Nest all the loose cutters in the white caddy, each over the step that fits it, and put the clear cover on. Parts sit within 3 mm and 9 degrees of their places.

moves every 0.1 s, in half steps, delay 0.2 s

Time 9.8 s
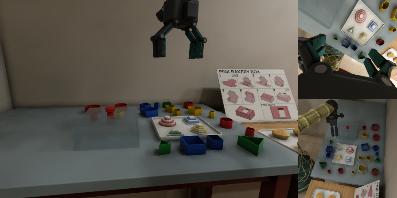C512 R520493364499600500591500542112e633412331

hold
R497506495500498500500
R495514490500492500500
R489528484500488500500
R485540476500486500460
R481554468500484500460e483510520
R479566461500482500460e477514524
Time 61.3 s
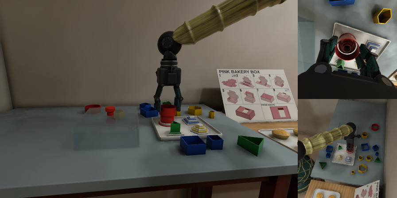C512 R518538396500600500599500513063e619434354

R499522497
R498514499
R500508500
hold
hold
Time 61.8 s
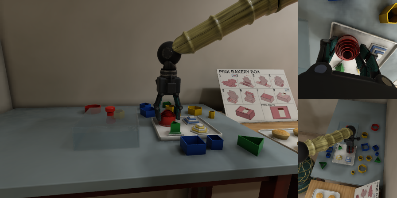C512 R518546396500600500599500513063e618436356

R500500500500500500508
hold
hold
hold
R498492499
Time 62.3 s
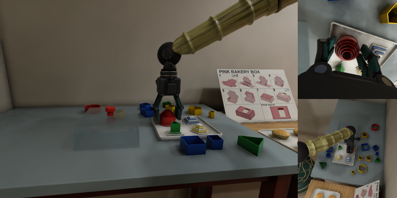C512 R518546396500600500599500513071e618437356

R498480499
R498464499
R497450501e508486488
R485448506500498500500e499486491
R470452513e480488498
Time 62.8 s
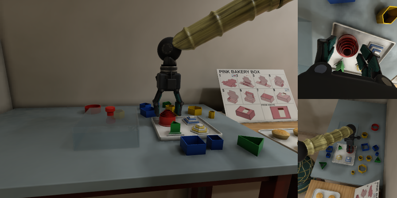C512 R518541396500600500599500513071e619435355

R448462523500498500521e454492506
R428476533501498498500e432502515
R411488540500496500500e413512522
R406502543500496500500e406520524
R404508542502496501500e404526523
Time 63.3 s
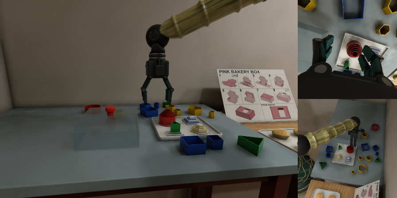C512 R505530402500600500599500515091e610433355

R403510544502496501500e401530520
R401510543502496501500e401534518
R401510545502496501500e400540516
R403510546502496501500
R403512546502496501500
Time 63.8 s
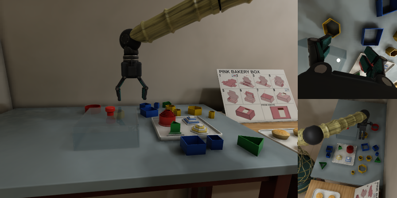C512 R479532414501600499598499519092e583440361

R401510543502496501500
R403510544501496503500e393562499
R405510545501496503500e391572493
R405514545e383580485
R411518540504498499500e382584476
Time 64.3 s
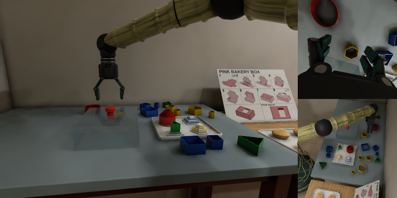C512 R453534426500600499597500523092e554454362

R424520534504496499500
R445522526
R462526519502498501500
R477524511
R489518507
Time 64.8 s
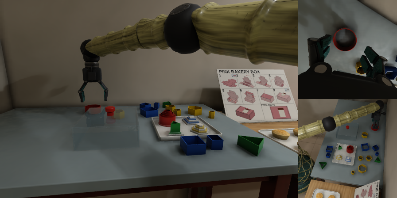C512 R433539435500600499597500525092e523477355

R499510504
hold
hold
hold
R500506500
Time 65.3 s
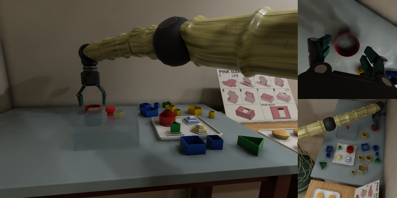C512 R431543436500600500597500526092e516485352

R499516502
R497524501
R498522499
R501516498
R502510501
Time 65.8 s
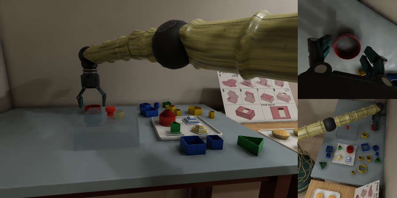C512 R430547437500600500597500526092e515487352

R500506500
hold
hold
R501498498500498500478
hold
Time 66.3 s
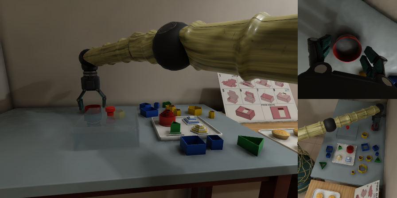C512 R431549437500600500597500526092e516488352

R500500500500500500500
hold
hold
hold
R501488498
R506474496
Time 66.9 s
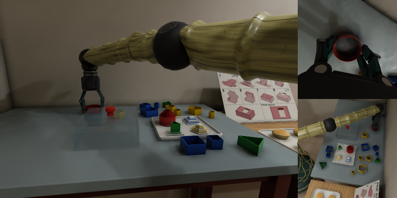C512 R431549437500600500597500526073e516488352

R522462490
R541458484
R561460474
R573464465e615406534
R585468460e623416528
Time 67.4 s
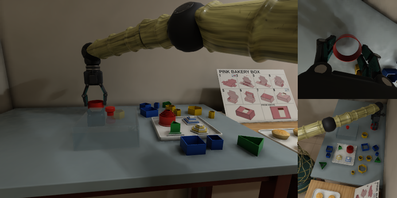C512 R437541434501600500597499526073e526476356

R594474457
R599476455
R600476453
R597476454e612444499
R597478454e611454496
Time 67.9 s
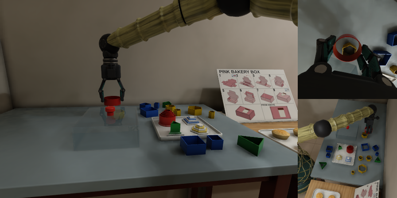C512 R461534423500600501597500526073e558452362

R599478455e609456489
R599476455e604458484
R599476455e605464482
R599478455e604468477
R597482454e600474476
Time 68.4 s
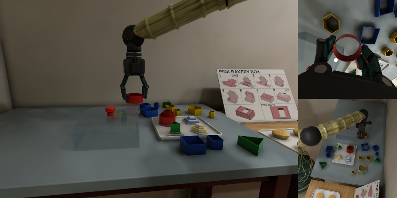C512 R487528410500600501597500526073e588438360

R595486455e599480474
R587496461e588488476
R575508466e573496482
R552520477e549504491
R530528485
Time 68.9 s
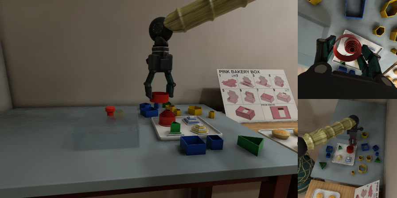C512 R512525399500600501596500526073e615431354

R513526492
R505520497
hold
R500502500
hold
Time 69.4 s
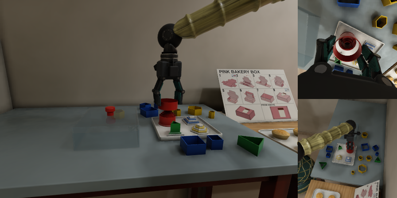C512 R518531396500600500597500526073e622433353

hold
R500512500
R500526500
R500538500
R498544499e496520513
R501544498
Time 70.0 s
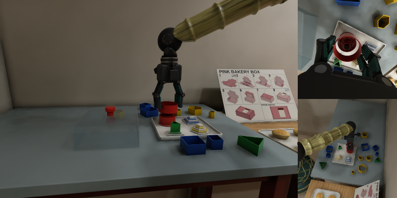C512 R518535396500600500597500526073e621433353

R501540498
R499532497
R498524499
R500514500
R500508500
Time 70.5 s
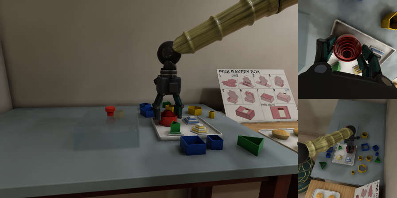C512 R518546396500600500597500526073e619438356

hold
hold
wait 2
R500500500500500500508
hold
hold
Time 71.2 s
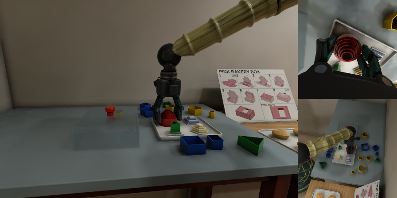C512 R518547396500600500597500526073e619438357

hold
R499494497
R499482497e507498498
R498464499e511492493
R500450500e511484487
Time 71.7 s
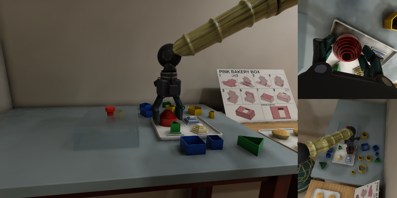C512 R518547396500600500597500526081e619438357

R500442500e512480483
R500440500e511480485
R511452504500498500500
R525468513500494500500
R546484519500492500500
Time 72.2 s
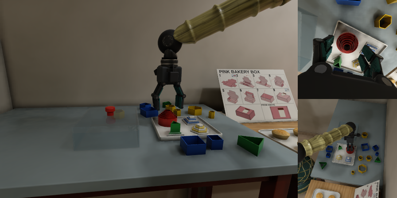C512 R518534396500600500597500526081e622434354

R565494528500492500500e556516491
R579500534500490500461e566526490
R591506538500490500500e569530489
R594510539501488498500e570532487
R594510539501486498500e568532486
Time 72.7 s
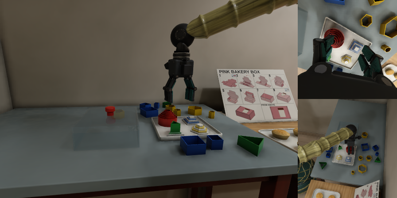C512 R532530402500600500594500533081e634436351

R592512539498488499500e562532485
R590514540500488500500e557532485
R583518536501488498500e551532487
R570520529501490498500e541530490
R552522521501492498500
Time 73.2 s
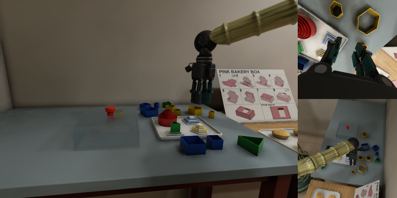C512 R558533413499600500590501544042e653445347

R534522513501492498500
R520520509501494498500
R509516503
R502510501
hold
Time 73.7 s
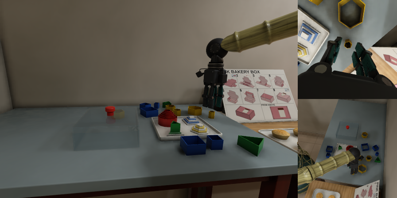C512 R571539419500600500586500551042e660451345

hold
hold
hold
R499510497500498500500
R499520497
R498526499500498500500
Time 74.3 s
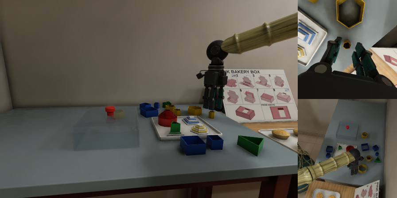C512 R571541419501600500586500551042e660452345

R498526499
R498520499
R499512497
Re506512502
hold
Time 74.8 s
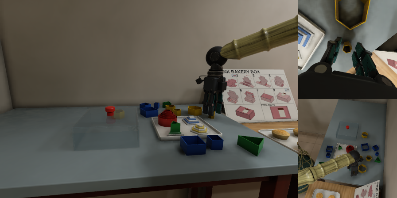C512 R571547419500600500585500552042e659453347

R500500500
R500500500500500500479
hold
hold
hold
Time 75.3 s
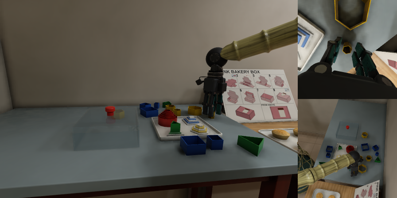C512 R571548419500600500585500552042e660455347

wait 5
R498498499500500500497
hold
hold
hold
hold
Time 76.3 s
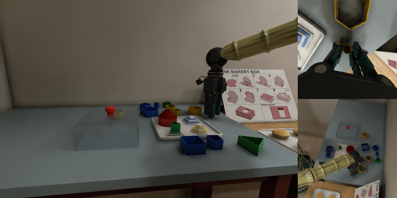C512 R571548419500600500585500552024e660455347

hold
R499488497
R496474492500498500500
R487462481
R477458467500498500500
R464458448500496500500
R454460434500496500500
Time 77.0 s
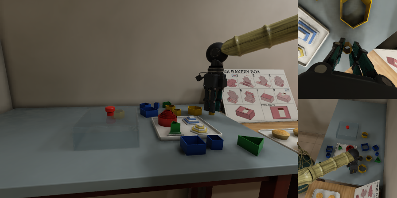C512 R569542416500600500585500553024e660453346

R450464422500496500500e495476490
R445468417498494499500e494480492
R445474417498494499500e487476494
R444478421497494501500e485472495
R450482429e484476497
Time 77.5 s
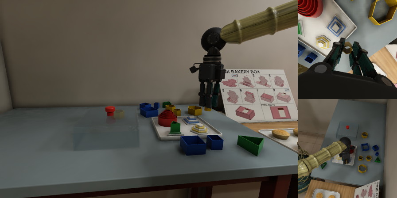C512 R557532397501600501582499557024e659446342

R459486438499496502500e484480499
R469494452500496500500e487486500
R478500465
R486506479498498499500
R490506491
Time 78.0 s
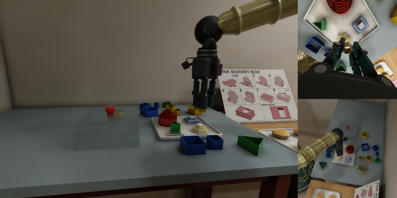C512 R546529380501600501580499560024e655439342

R495504496
hold
hold
R501512498
R500524500
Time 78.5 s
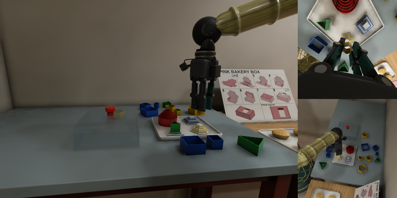C512 R545530378501600500580500561024e653439342

R498534499
R498536499
R500532500e501516511
R500526500
R501518498
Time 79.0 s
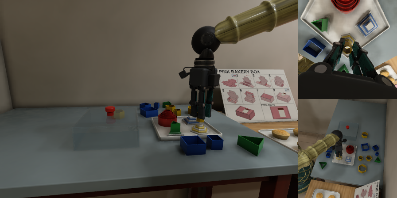C512 R544538378501600500579499561024e652440344

R499510497
R498502499
hold
hold
hold
R500500500500500500510
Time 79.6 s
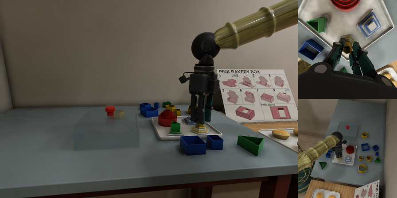C512 R545541378501600500580500561024e651442345

R500500500500500500507
hold
hold
R499492497
R499480497
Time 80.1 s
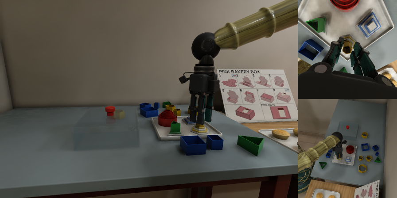C512 R545541379501600500580500561031e652442345

R497470501
R498462506
R496464518500496500500
R491474533500494500500e492502506
R484488554500494500521e479508518
